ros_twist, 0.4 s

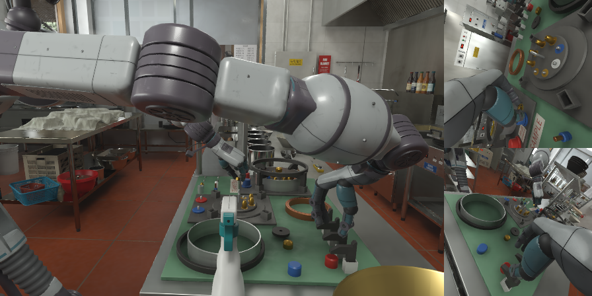R 854 -188 127, -1 2 -100, -38 92 2, 45, tips 21 25 154, 30 91 155, 6 91 155. L 697 303 88, 32 45 -83, -81 58 0, 2, tips 22 -41 153, 24 -73 155, 9 -54 85. Camera 530 -848 466, 8 97 -22, 100 -9 1

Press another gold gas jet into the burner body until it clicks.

right_twist: {linear: {x: 0.000, y: 0.001, z: 0.000}, angular: {x: 0.00, y: 0.00, z: 0.00}}
right_gripper: {position: 0.045}
right_thumb: {thumb_x: 0.000, thumb_y: 0.000, thumb_z: 0.000}
right_index: {index_x: 0.000, index_y: 0.000, index_z: 0.000}
right_middle: {middle_x: 0.000, middle_y: 0.000, middle_z: 0.000}
left_twist: {linear: {x: 0.139, y: -0.229, z: 0.001}, angular: {x: -0.77, y: 0.45, z: 0.34}}
left_gripper: {position: 0.000}
left_thumb: {thumb_x: 0.002, thumb_y: -0.006, thumb_z: -0.002}
left_index: {index_x: 0.002, index_y: 0.008, index_z: -0.002}
left_middle: {middle_x: 0.000, middle_y: -0.002, middle_z: -0.008}
